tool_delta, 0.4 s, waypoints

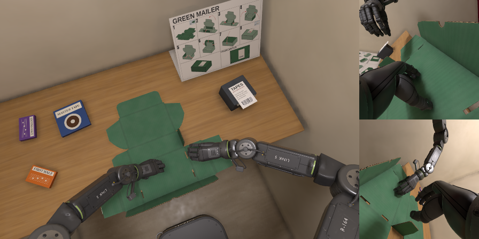R 57 858 170, -46 84 27, -87 -37 -32, 24, tips 13 21 105, 17 57 105, 3 58 105, -11 58 102, -24 60 92. L -114 974 108, 0 100 0, -92 0 -39, 65, tips 12 -1 105, 18 -78 106, 3 -80 105, -11 -81 102, -23 -81 90. Base. Camera 1788, 0 94 34, 100 0 0

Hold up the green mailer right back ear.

R415510571540544487500t500500500i500500500r500500500l500500500 L501501509499501500502t500501500i500499500m501500501r500500500l500499500 B500500500
